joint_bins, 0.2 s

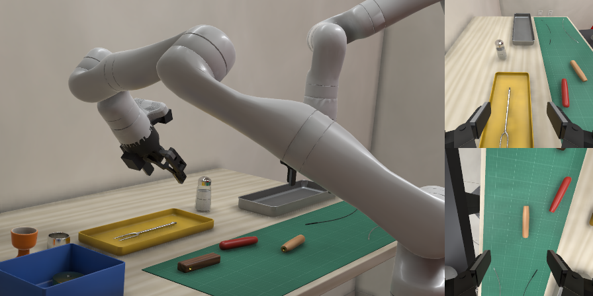R joints 36 21 0 99 0 59 54, 403 -81 145, 0 0 -100, 100 0 0, 85. L joints -10 63 -43 48 -8 73 88, 684 70 143, -10 -70 -71, -99 14 0, 85. Camera -153 1389 501, 46 -87 -18, -87 -48 7

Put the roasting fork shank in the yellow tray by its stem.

done
